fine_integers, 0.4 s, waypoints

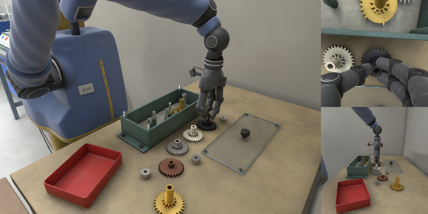R 665 129 874, 0 -1 -100, 0 100 -1, 6, tips 0 -15 177, 15 13 177, -15 14 178. Base. Camera 1000 -501 1283, -58 65 -48, 74 67 0
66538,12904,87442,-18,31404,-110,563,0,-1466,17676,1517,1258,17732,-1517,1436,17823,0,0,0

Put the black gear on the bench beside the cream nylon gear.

66557,12980,87878,-158,31398,-144,1696,0,-2072,17675,1517,1992,17776,-1517,2046,17823,37,-9,0
